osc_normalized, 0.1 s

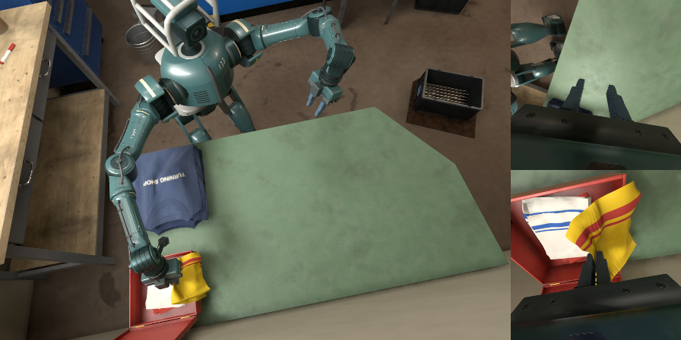R 612 -542 916, 25 -12 -96, 42 91 0, 4. L 483 198 1064, -5 -27 -96, 99 -17 -1, 40. Base. Camera 824 -266 1843, -34 18 -92, 63 77 -8

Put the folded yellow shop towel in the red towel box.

[-0.004, -0.010, -0.004, 0.000, 0.000, 0.000, 0.89, 0.000, 0.000, 0.000, 0.000, 0.000, 0.000, 0.27, 0.000, 0.000, 0.000]
